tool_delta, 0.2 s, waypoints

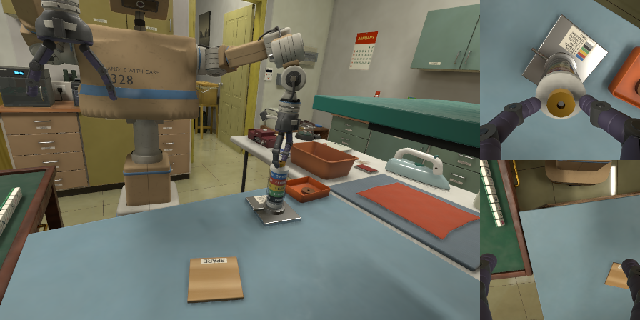R -351 72 527, 0 100 0, 95 0 33, 126, tips 0 -74 146, 0 74 147. L 145 243 668, 0 100 0, 52 0 85, 39, tips 0 28 146, 0 -28 147. Base. Camera 425, 3 35 94, 100 -8 0

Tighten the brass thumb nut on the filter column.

R500500500500500500500 L500501500500500443501t500500499i500500500 B500499500
